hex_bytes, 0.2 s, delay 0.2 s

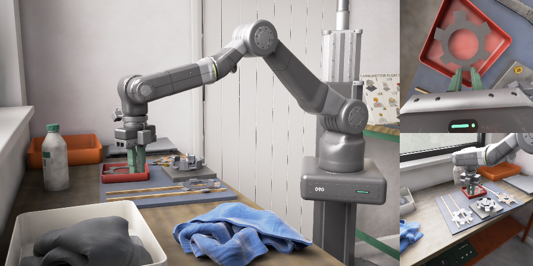R -176 275 1063, 0 100 0, 63 0 78, 18. Camera 312, 0 16 99, 100 1 0

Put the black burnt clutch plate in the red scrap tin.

80480683D800800800FFF
